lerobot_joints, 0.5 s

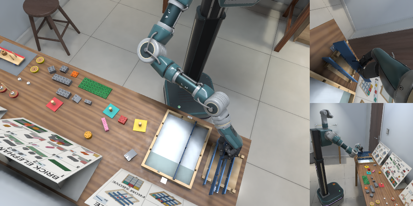R joints 39 35 -53 91 30 -45 -21, 642 -95 92, 50 -26 -82, 50 87 4, 0, tips 15 39 124, 24 52 125, 6 54 125, -10 43 56, -22 42 51. Torso joints 740. Base. Camera 816 -410 901, -46 7 -89, 9 100 3
{"j1.pos": 39.4, "j2.pos": 34.6, "j3.pos": -53.5, "j4.pos": 91.4, "j5.pos": 30.3, "j6.pos": -45.1, "j7.pos": -20.7, "grip.pos": 0, "thumb_x.pos": 14.5, "thumb_y.pos": 38.9, "thumb_z.pos": 123.6, "index_x.pos": 23.6, "index_y.pos": 52.1, "index_z.pos": 125.3, "middle_x.pos": 6.3, "middle_y.pos": 53.5, "middle_z.pos": 124.6, "ring_x.pos": -10.0, "ring_y.pos": 43.0, "ring_z.pos": 55.8, "little_x.pos": -21.9, "little_y.pos": 42.1, "little_z.pos": 50.8, "t1.pos": 739.8, "forward.pos": 0.0, "left.pos": 0.0, "turn_left.pos": 0.0}

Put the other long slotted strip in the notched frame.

{"j1.pos": 29.4, "j2.pos": 55.0, "j3.pos": -49.7, "j4.pos": 102.7, "j5.pos": 38.8, "j6.pos": -32.9, "j7.pos": -22.3, "grip.pos": 0, "thumb_x.pos": 16.7, "thumb_y.pos": 56.1, "thumb_z.pos": 116.5, "index_x.pos": 21.1, "index_y.pos": 42.3, "index_z.pos": 121.3, "middle_x.pos": 5.3, "middle_y.pos": 46.4, "middle_z.pos": 120.7, "ring_x.pos": -10.1, "ring_y.pos": 43.2, "ring_z.pos": 55.7, "little_x.pos": -21.5, "little_y.pos": 42.1, "little_z.pos": 50.7, "t1.pos": 739.8, "forward.pos": 0.0, "left.pos": 0.1, "turn_left.pos": 0.0}
